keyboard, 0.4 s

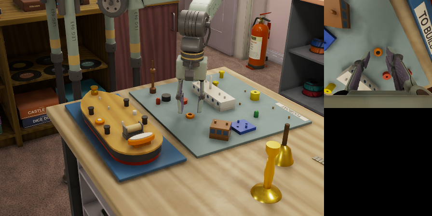R 84 539 1062, 0 100 0, -99 0 16, 43. Base. Camera 587, 0 46 89, 100 0 0

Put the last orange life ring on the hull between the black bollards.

> f14 w1
